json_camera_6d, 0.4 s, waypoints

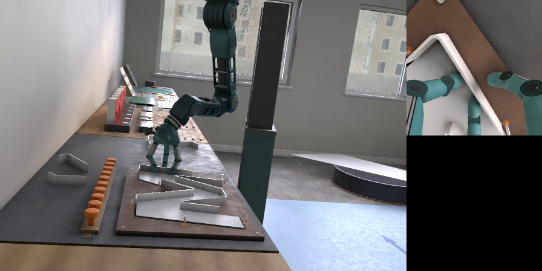R -140 118 1386, -12 98 13, 86 4 51, 39, tips 0 -27 152, 26 15 152, -23 13 152. Base. Camera 422, 11 -98 -19
{"arm": {"position": [-0.140, 0.118, 1.386], "rotation": [-0.499, -0.175, 0.849, 0.858, 0.039, 0.512], "gripper": 0.039, "thumb": [0.000, -0.027, 0.152], "index": [0.026, 0.015, 0.152], "middle": [-0.023, 0.013, 0.152]}, "base": [0.000, 0.000, 0.000]}

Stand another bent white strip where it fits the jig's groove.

{"arm": {"position": [-0.140, 0.118, 1.385], "rotation": [-0.499, -0.175, 0.849, 0.858, 0.039, 0.512], "gripper": 0.037, "thumb": [0.000, -0.027, 0.152], "index": [0.023, 0.014, 0.152], "middle": [-0.023, 0.013, 0.152]}, "base": [0.000, 0.000, 0.000]}
